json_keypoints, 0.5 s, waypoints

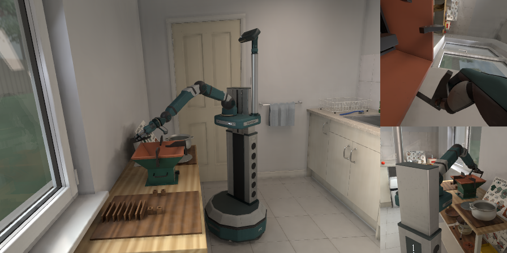R 893 8 271, 67 -49 -55, 68 71 19, 4, tips 16 36 124, 21 55 125, 4 56 125. Base. Camera 1502 1347 668, -59 -77 -23, -78 62 -6
{"arm": {"points": [812.5, 67.6, 337.4, 885.4, -0.1, 269.2, 901.5, 16.8, 273.8], "thumb": [15.5, 36.3, 124.3], "index": [21.4, 54.8, 125.3], "middle": [3.8, 55.5, 124.5]}, "base": [0.0, 0.0, 0.000]}

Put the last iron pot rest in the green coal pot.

{"arm": {"points": [809.3, 76.9, 326.3, 886.7, 7.5, 265.6, 899.6, 22.7, 267.9], "thumb": [19.9, 66.4, 110.3], "index": [19.1, 30.9, 113.2], "middle": [4.5, 46.4, 119.9]}}
